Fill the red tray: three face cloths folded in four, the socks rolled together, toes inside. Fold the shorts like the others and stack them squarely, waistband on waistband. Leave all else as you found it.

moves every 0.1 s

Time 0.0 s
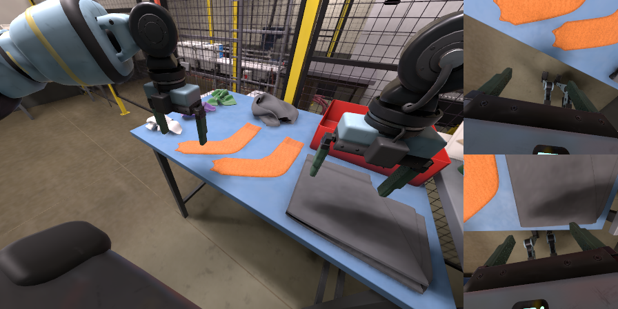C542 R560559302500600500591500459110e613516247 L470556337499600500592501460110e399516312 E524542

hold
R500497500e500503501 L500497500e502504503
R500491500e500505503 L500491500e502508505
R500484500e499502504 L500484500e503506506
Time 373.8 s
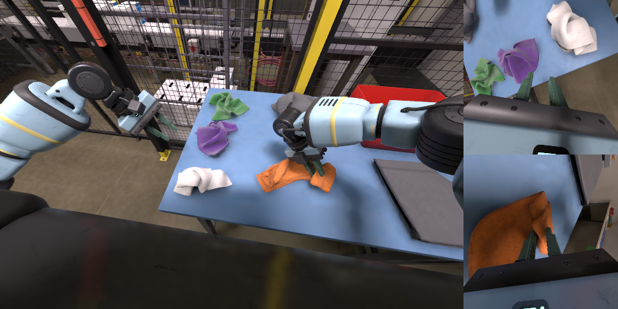C555 R578616318558569456555427459020e591539293 L454590340549587508434543438031e377565282 E508554

R495501504506501508500
R495500503507500510507
R496499503508500511500
R496500503508500511507
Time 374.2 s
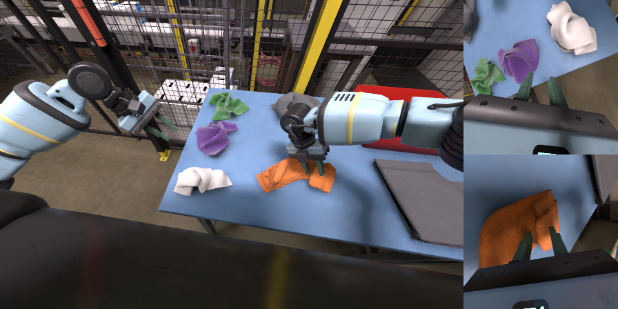C555 R576616319547581464564441451035e598536290 L454590340549587508434543438031e377565281 E508554

R496500503508500511500
R496500504509500511500e518491490
R496501504509500511500e520493488
R496501502508500511504e521498487
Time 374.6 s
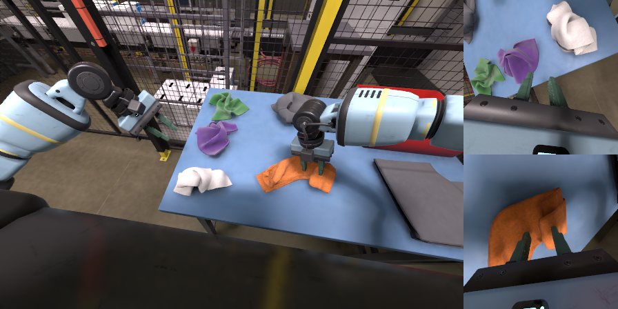C555 R574616321533591476573459445042e607534286 L454590340549587508435543438031e377565281 E508554

R497501502508500511500e520500487
R497500503508500511500
R497502502508500511500
R497501502508500511505
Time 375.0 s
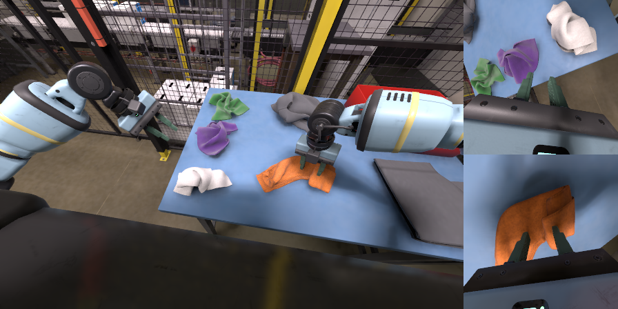C555 R573617322517598487578479441046e615534280 L454590340549587508434543438031e377565282 E508554

R498494502507500509500
R499486501506500508503
R499483501506500508500
R501484499505500508504
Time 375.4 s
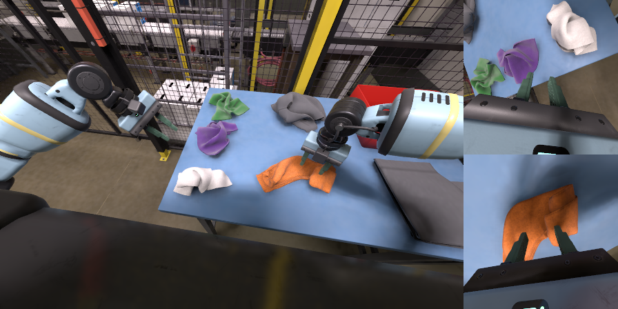C555 R572612322504600497580496440054e623533273 L454590340549587508435543438031e377565281 E508554

R508488494507500509500
R515492489508500511504
R518494486509500512500
R518494486509500512504
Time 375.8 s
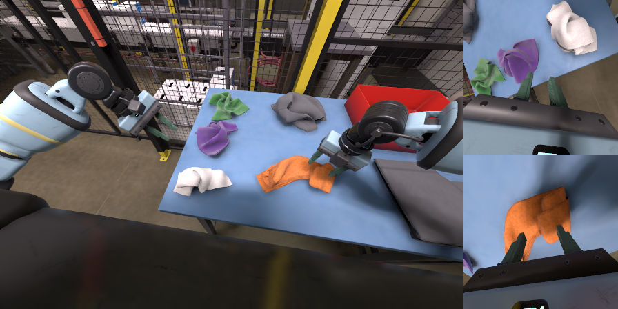C555 R577608318488599509579515440062e634534258 L454590340549587508435543438031e377565282 E508554

R518493487509500512500
R517493488508500511500
R510497492505500507500
R503500497
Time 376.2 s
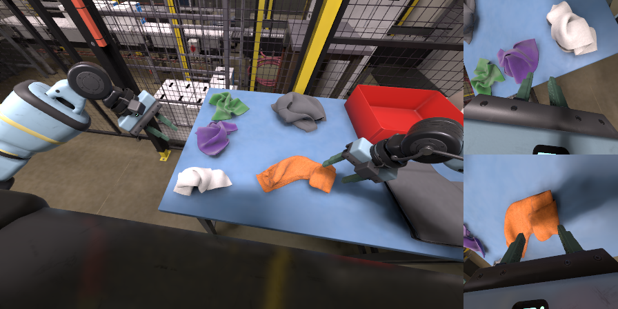C555 R584605313473594521575534443066e642537241 L454590340549587508434543438031e376565282 E508554

hold
hold
R503509500500500501492
R506517500501500502484e501504497
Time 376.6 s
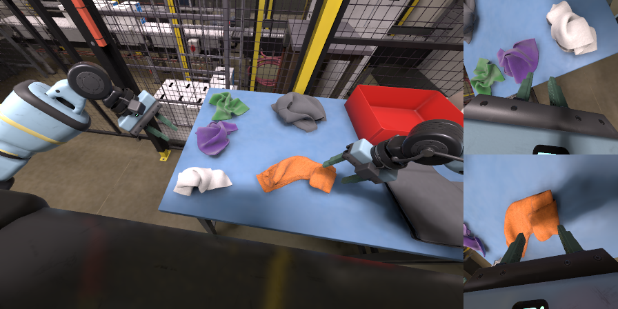C555 R584607313472594521575535443064e643537241 L454590340549587508434543438031e377565282 E508554

R507521500502500502500e502504495
R507520500
R504516499
R501511500
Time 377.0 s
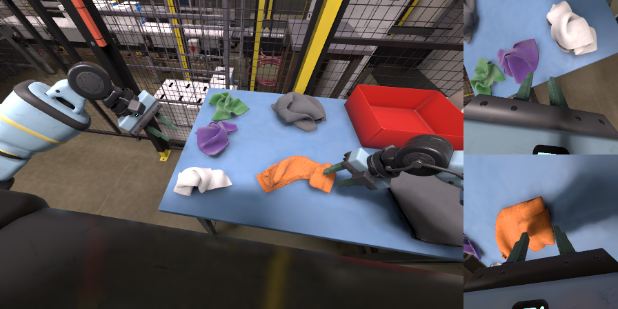C555 R587615313470593522574537444050e643539240 L454590340549587508434543438031e377565282 E508554

R500511500
R500510500500501501490
R499506501501501501500
R498503502501500501488
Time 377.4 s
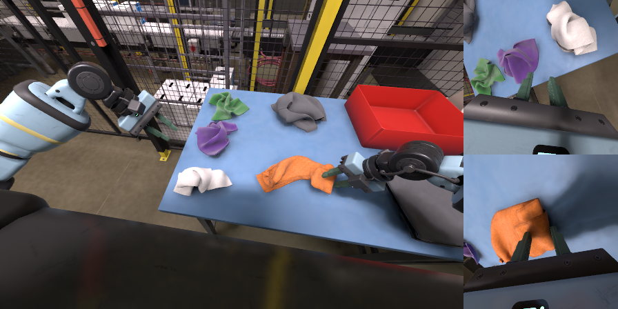C555 R587619313470593523573538444040e643541240 L454590340549587508434543438031e377565282 E508554

R497501502501500502500
R498501502502500502490
R498501501502500502490
R498502501501500502490
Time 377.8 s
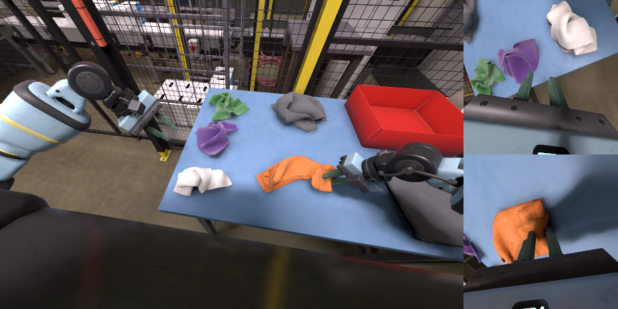C555 R586620314467591525572541445023e643541240 L454590340549587508434543438031e377565282 E508554

R498502502501500502490
R498501502501500502495
R498501501501500501500
R499501500501500501500
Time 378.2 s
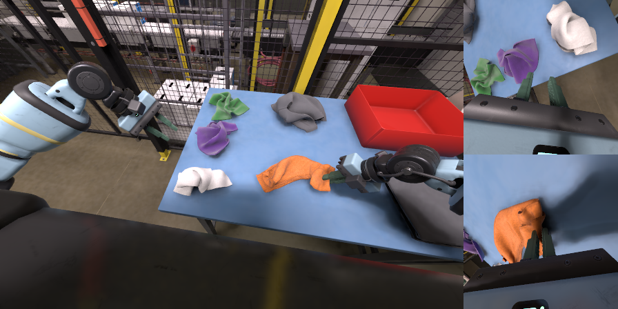C555 R585620315465590526571544445008e643542240 L454590340549587508434543438031e377565282 E508554

R500501500501500501500
hold
hold
hold
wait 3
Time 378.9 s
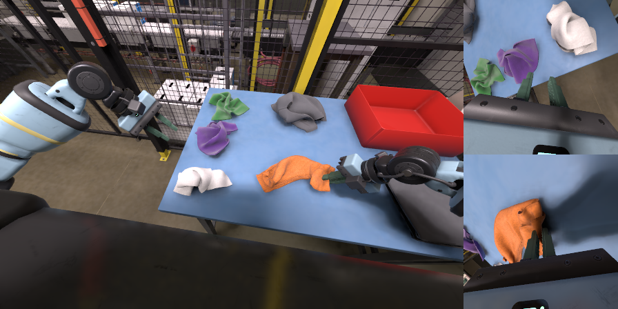C555 R585620315464589527571545446008e643542240 L454590340549587508434543438031e377565282 E508554

R499497500497500496500
R499494501494500492500
R498492502492500490500
R498492501492500489500
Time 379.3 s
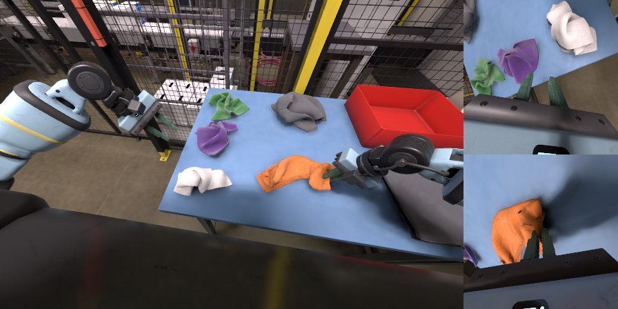C555 R584618315475595519575531442008e641540245 L454590340549587508434543438031e377565282 E508554

R498492501492500489500e490490523
R499493501492499490500e489488523
R498493502492498489500
R497494502492498489500
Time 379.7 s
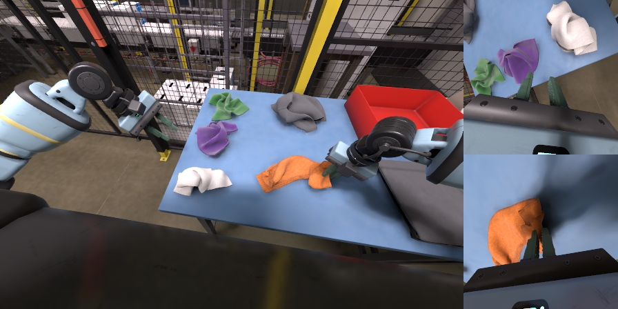C555 R583615316491599507580511441008e636536255 L454590340549587508434543438031e377565282 E508554

R496494503492497489500
R496495503492496488500
R496495503492496488500
R496495502492497489500
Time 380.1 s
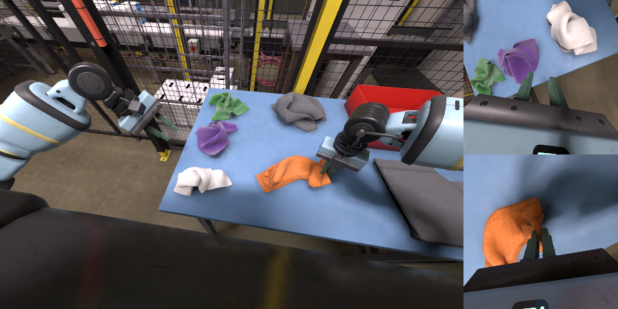C555 R582612317508600495583490445008e629533266 L454590340549587508434543438031e377565282 E508554

R496494502493497489500
R497495502493497489500
R498497502496498493500
hold
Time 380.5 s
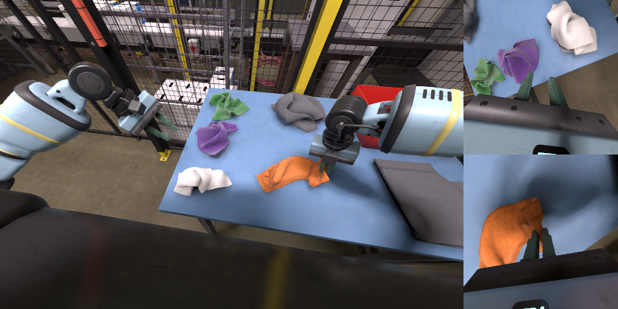C555 R581611318521597488583476449008e621531274 L454590340549587508434543438031e377565281 E508554

hold
hold
hold
R498498501497497495500
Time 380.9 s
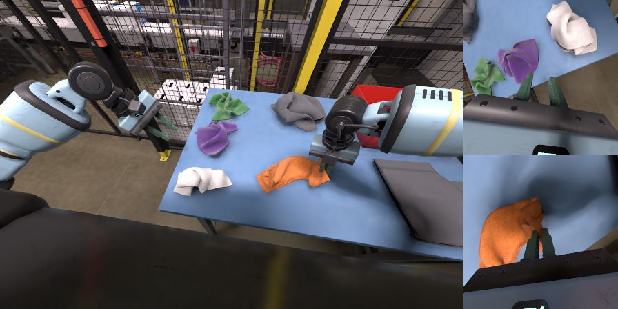C555 R581610318522597487583475450008e621531274 L454590340549587508434543438031e377565282 E508554

R496497502495494491500
R494496504495492489500
R494496503495492488500
R495496503494493488500
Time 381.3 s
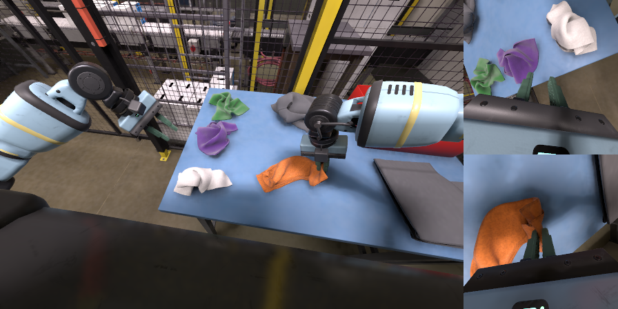C555 R578609319540590483582457462008e612529282 L454590340549587508434543438031e377565282 E508554

R495496503494493488500e475496516
R495496503495493489500e474494515
R494496503495492489500e474497514
R494497502496492488500
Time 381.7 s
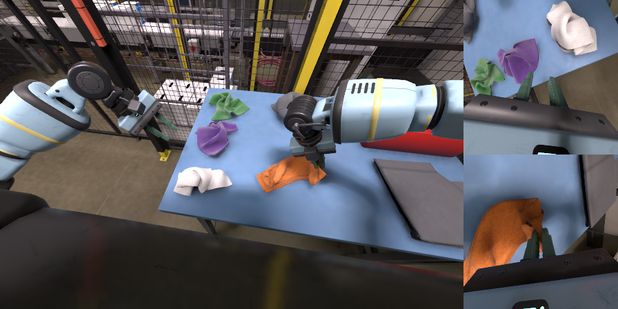C555 R576607321557580482577441475008e601527288 L454590340549587508434543438031e377565282 E508554

R494500502498492488500
R494500502498491489500
R493500502498491489500
R493499502498492489500
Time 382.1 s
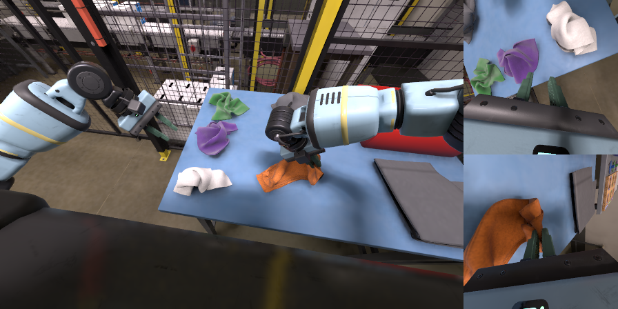C555 R573607322572569488568427487008e591528293 L454590340549587508434543438031e377565282 E508554

R493499502498492489500
R494500502498492489500
R494500501498492490500
R497500501499495493500
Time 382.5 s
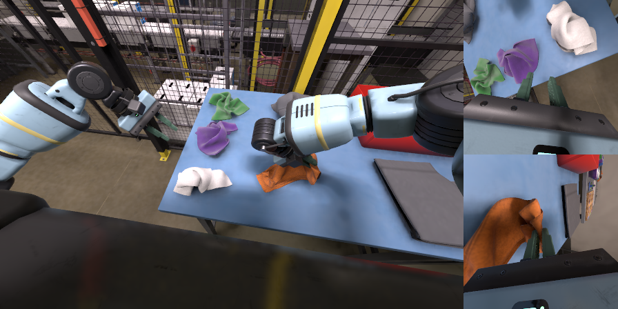C555 R570606322582557495556418496008e581530295 L454590340549587508434543438031e377565281 E508554

hold
R500500500
hold
hold
hold
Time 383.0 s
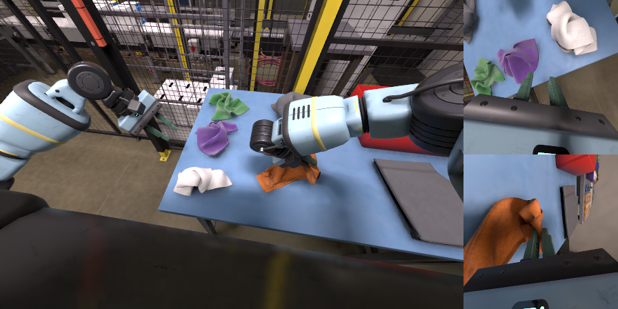C555 R570606322583556495555417496008e580530296 L454590340549587508434543438031e377565282 E508554

R497501501499496499500
R494502501499492498500
R492502501500491498500
R492502501500491499500
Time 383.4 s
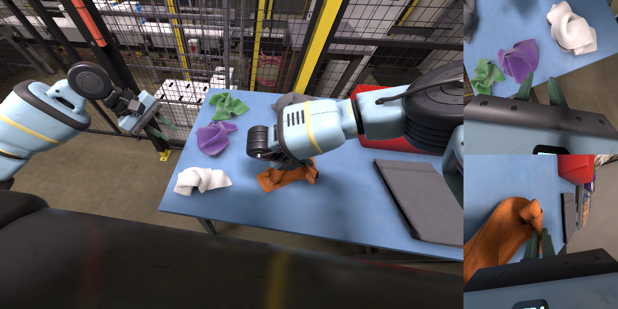C555 R568607323584554504553416503008e578530296 L454590340549587508434543438031e377565282 E508554

R493505501500492500500
R493507500500494501500
R494508500500494502500
R494508500500495503500
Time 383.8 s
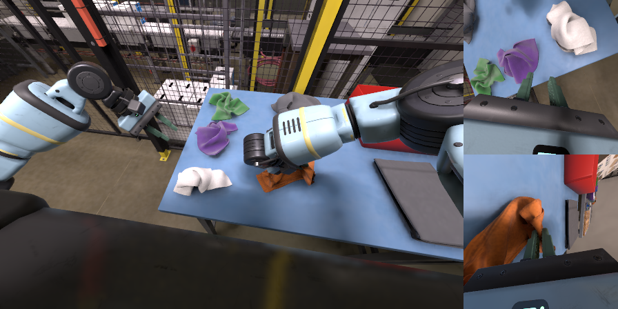C555 R565610323582555513555417509008e576531296 L454590340549587508434543438031e377565281 E508554

R495508500499496503500
R496508500499497504500
R496509499499498505500
R496508499499498504500
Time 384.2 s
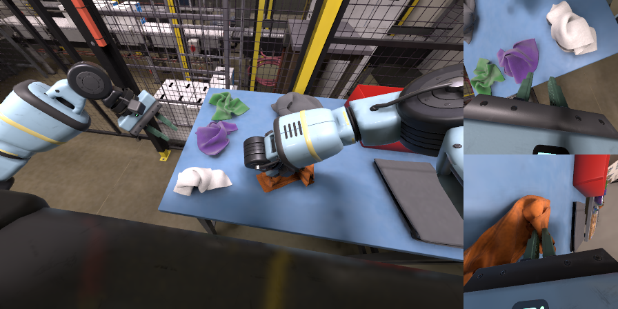C555 R563614323578560515559420512008e577532296 L454590340549587508434543438031e377565282 E508554

R497505500500498503500
hold
R500500500500500500500
hold
R500500500500500500503
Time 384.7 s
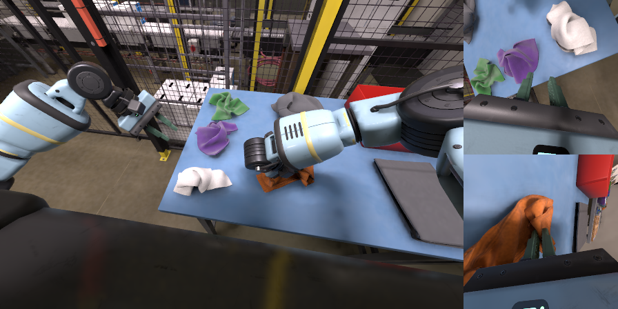C555 R562615323577562516560421513008e578532296 L454590340549587508434543438031e377565282 E508554

R498500500499500504500
R496500499498500507511
R495501499498500509500
R495501499498500510508
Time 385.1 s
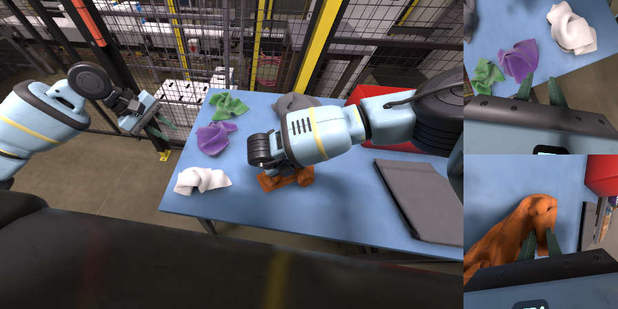C555 R560615322570570514569429515028e581531296 L454590340549587508434543438031e377565282 E508554

R495501499498500511500
R495500499498500512508
R494500499497500513500
R494500498497500513508
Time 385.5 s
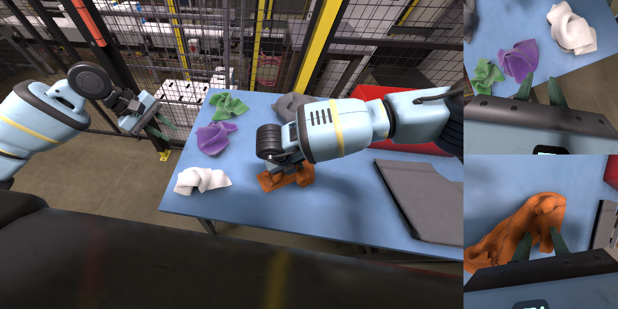C555 R558615322556582511581443517044e589530294 L454590340549587508434543438031e377565282 E508554

R494500499497500514500
R494500499497500514500
R495501499497500513500
R496501499498500513504
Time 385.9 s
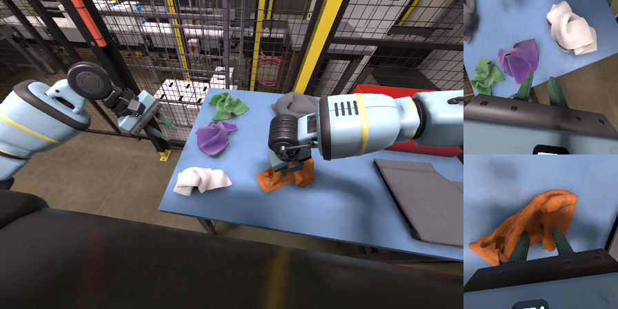C555 R556615321538592508590462519050e597530290 L454590340549587508435543438031e377565281 E508554

R496501499498500514500
R496501499497500514500
R496501499497500513500
R496500500497500513506
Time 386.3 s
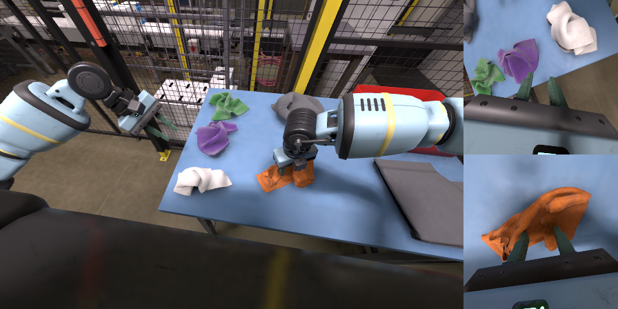C555 R554615321518598504596482520055e606532286 L454590340549587508434543438031e377565281 E508554

R497493500497500512500
R500486500498501510504
R500482500499500509500
R502483500498500509506e514494489
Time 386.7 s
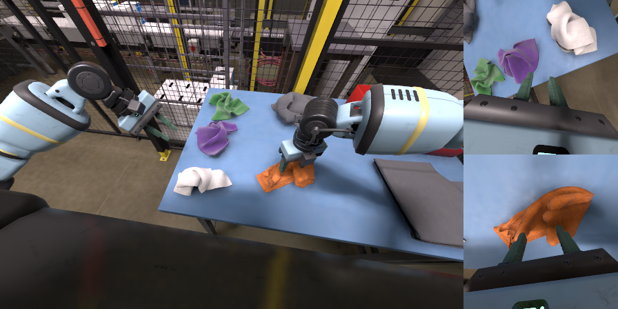C555 R553609321502600501598497521065e613532281 L454590340549587508434543438031e377565282 E508554

R515487503498502511500e523499481
R530492506498504514505e531506473
R536494506497505515500e532507469
R537494507497504515505
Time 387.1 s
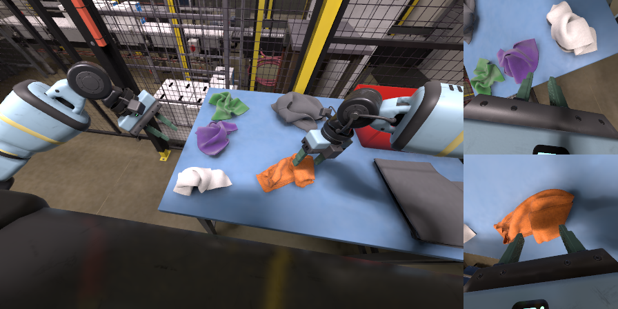C555 R566605323482598497597519514076e625533270 L454590340549587508434543438031e376565282 E508554

R535493507498504515500
R533495506498504514500
R521496504499503508500
hold
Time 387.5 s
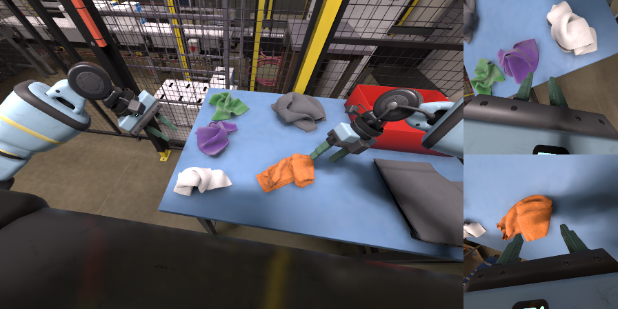C555 R577603325466594497593534509076e632537261 L454590340549587508434543438031e376565282 E508554

R499500500500500500500
hold
L501500500500500500497
R499503499 L512501497498495500497
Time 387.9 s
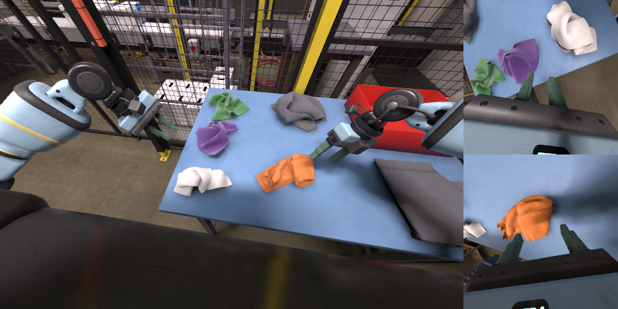C555 R577604325466594497593534509076e633537261 L454590340549587508435543437028e377565282 E508554

R497505499 L526504493495489501500
R496506499 L533505491494487501500
R496506499500500499500 L534505491494487501500
R496507499 L534505490493486501500
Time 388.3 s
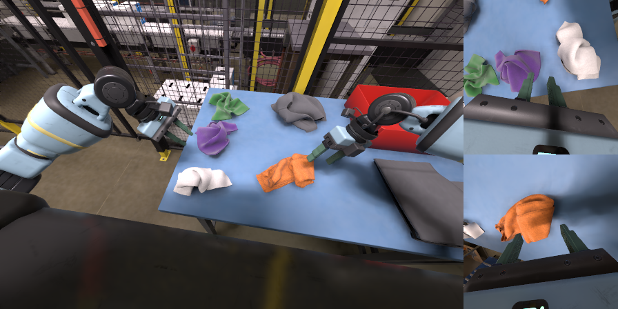C555 R576606325467594497594533510076e632538261 L468592336546588510449536422028e383569287 E508554

R496506499 L533505490493486501497
R496506498 L533505491494486502500
R496506498 L534505491494487502500
R496506499 L534504490494487501500
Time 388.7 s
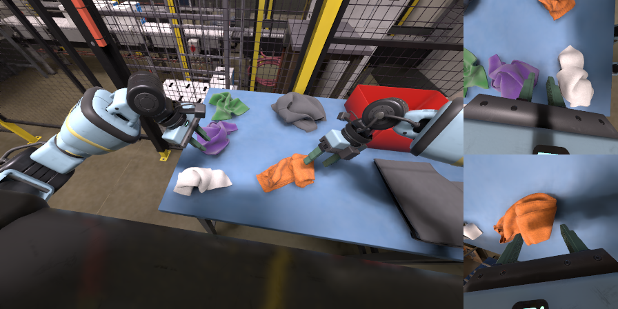C555 R574609324467594497594533510076e632539262 L483594332542590511466527410025e395573294 E508554

R496506499500500500503 L534505491494486501500
R495506498 L533505491493486501500
R496506498500500499500 L533505491493486501497
R496506499 L534505491494486501500
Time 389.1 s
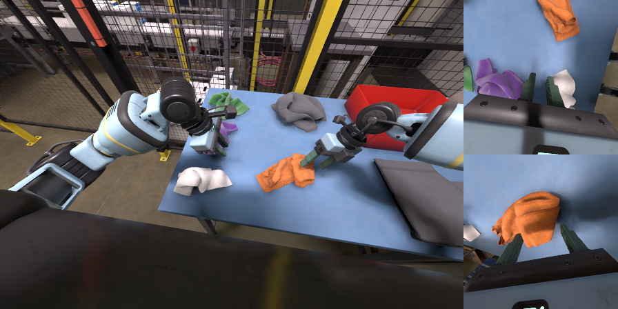C555 R572612323468595496594533510076e631540263 L498596328538592511486517402022e408577300 E508554

R496506499500500500503 L534505490494486501500
R497506499 L534507490494487500500
R499506500e498499503 L534511489495488499500
R499506500 L535513488496488499500
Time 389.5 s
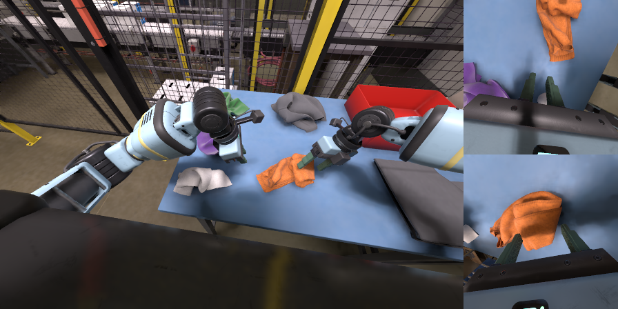C555 R571614323467594496594533509079e631541264 L513600323536593511506509401022e423580303 E508554

R499505500 L535513488496488499500
R500505500 L535512488496488499500
R500506500 L535512488496488499500
R500506500 L535512488496488499500
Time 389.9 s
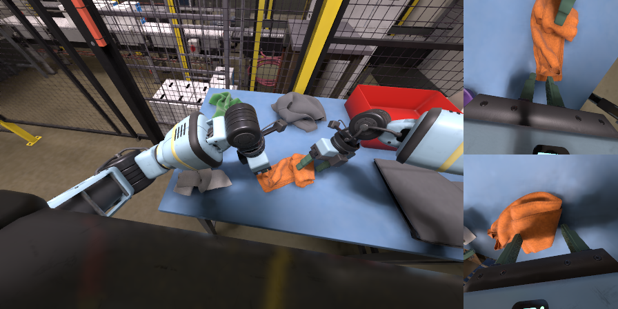C555 R571617323467594496594533510079e630541264 L529606318535593512525503403022e438584302 E508554

R499506500500500500491 L534512489496488498500
R498504499 L525513492498492499500
R496502499500500500486 L513512497
R495501500 L506511500
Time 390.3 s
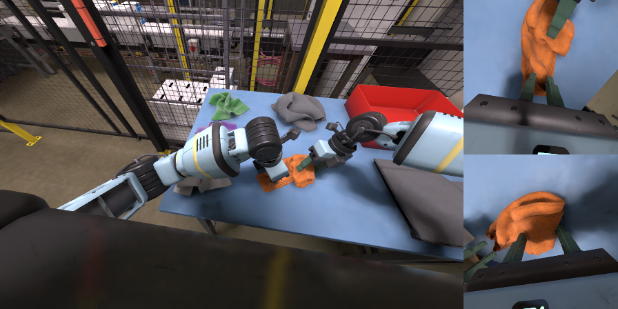C555 R569618323467594496594533510061e630542265 L538611316535593513534500406022e448587299 E508554

R494502500500500501490 L504512500500500499500
R495502499 L505512500
R495501499500500501490 L505511500
R494501500500500502500 L503509500
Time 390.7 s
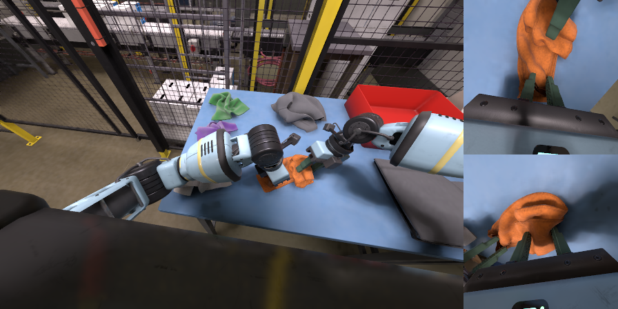C555 R567619323466594496593534510041e629543265 L540616316535593513534500406022e449589298 E508554

R494502500500500504490 L500507500
R494502499499500505490 L499506499
R495502499499500504490 L499506499
R496501500500500503490 L499504500
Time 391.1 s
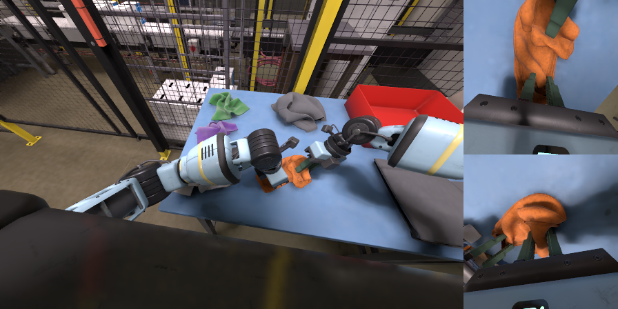C555 R565620322460592496591540509023e629545265 L540619315535593513534500406022e448590297 E508554

R496501500500500503490 L499502500
R497502499500500502490
R498502499500500501491
R498502500500500501492
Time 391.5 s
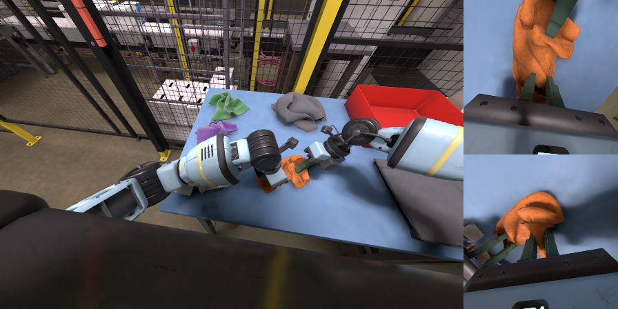C555 R564620322458590496590543509015e629546265 L540619315535593513534500406022e448591297 E508554

R498502500499500502493
R498502500499500501493 L496500499
R499502500500500500493 L491500497
L488501496
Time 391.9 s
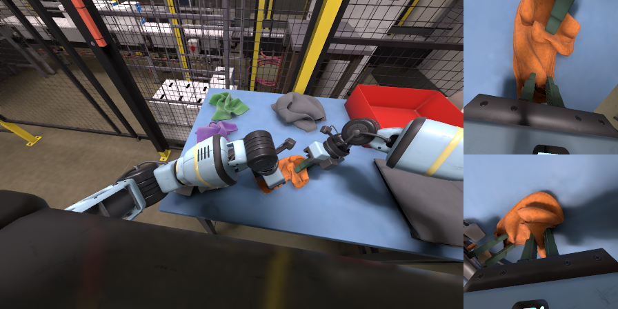C555 R563620322456590496589544509015e629546265 L537619314535593513534500406022e446591297 E508554

L488501495
L488501495
L488501495
L487501496
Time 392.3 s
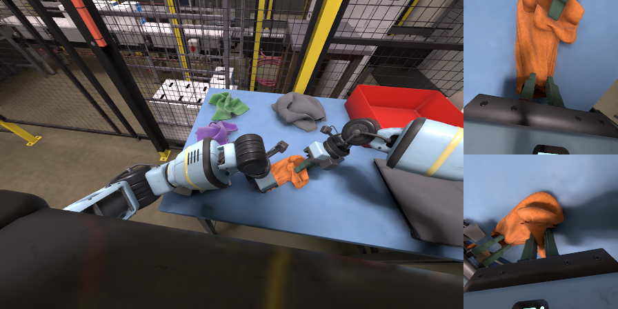C555 R563620323456590496589544509015e629546265 L532620312535593513534500406022e441593296 E508554

L487500496
L487501495
L488501495
L487501496
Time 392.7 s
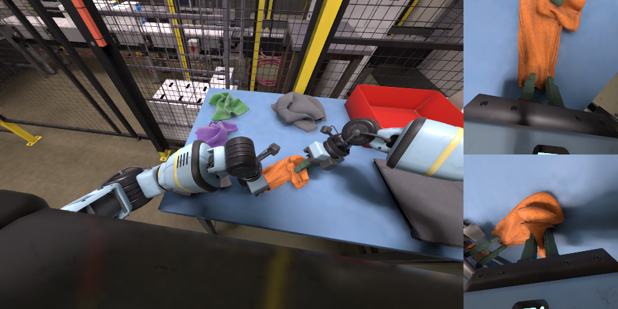C555 R563620323456590496589544509015e629546265 L526620310535593513534500406022e436594295 E508554

L487500495e487498500
L489495497
L492487498
R500502499 L493483499
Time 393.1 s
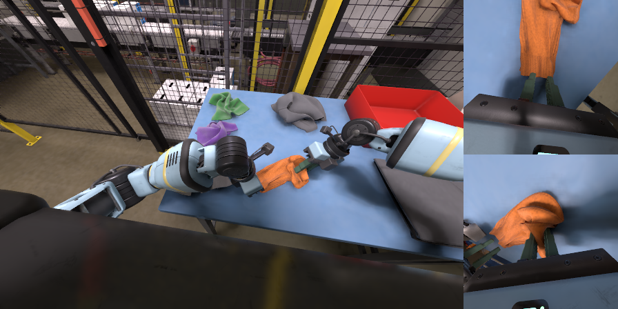C555 R563620323456590496589544509015e629546265 L522616309535593513534500406022e431593295 E508554

L493483500
L484483506499500501500
L473481515498500502500
L468480520498501503500
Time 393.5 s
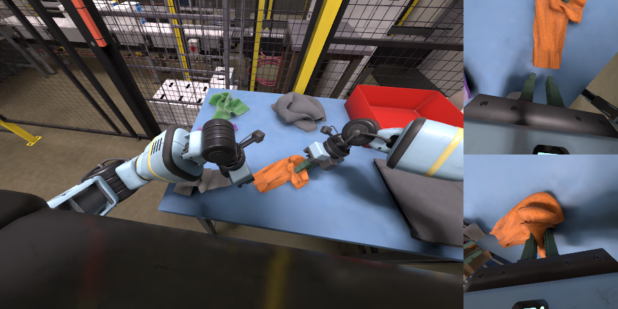C555 R563620322456590496589544509015e629546265 L513608313534593511534499406022e426589298 E508554

L467480520498501503500
L467480521498500503500
L467480520498500503500
L467480520498500503500e475474508
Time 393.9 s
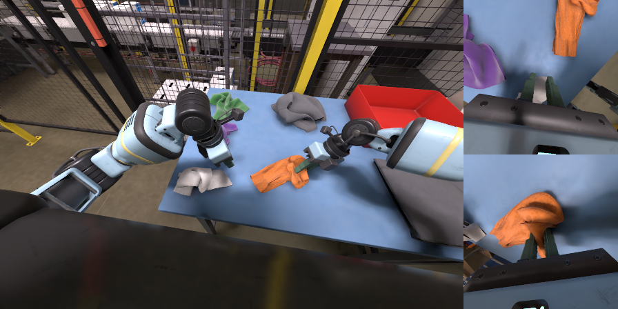C555 R563620322456590496589544509015e629546265 L498599321530595508533498406022e417582300 E508554

L467480521498500503500e473471508
L467480521498500503500e478476504
L468480520498500503500e477473503
L479487513e483477502
